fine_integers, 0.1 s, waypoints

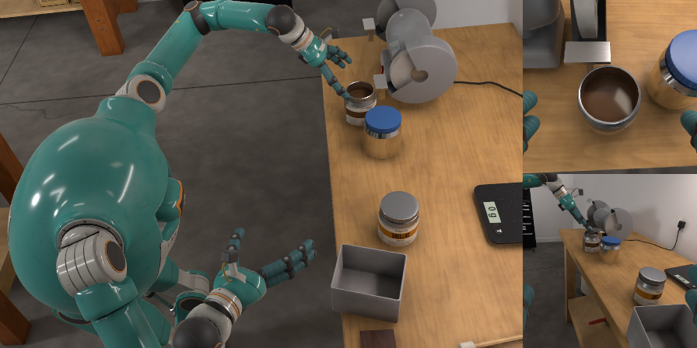R 411 -231 240, 46 87 -17, 88 -44 18, 126, tips 0 -75 146, 12 74 147, -12 74 147. L 585 356 142, 64 -5 -77, -7 -100 0, 122, tips 0 70 146, 12 -69 147, -12 -69 147. Camera 507 -811 1047, -11 68 -73, 99 2 -13
41119,-23071,24034,-16559,-12111,-15578,12610,0,-7487,14559,1151,7362,14675,-1152,7362,14675,58458,35555,14217,29264,-1043,10584,12224,0,7032,14567,1152,-6902,14682,-1151,-6903,14682

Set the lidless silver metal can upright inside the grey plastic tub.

41136,-23060,24035,-16555,-12110,-15577,12610,0,-7487,14559,1151,7360,14675,-1152,7360,14675,59796,35526,12318,29253,-1075,10594,11532,0,6632,14567,1151,-6502,14682,-1152,-6503,14682
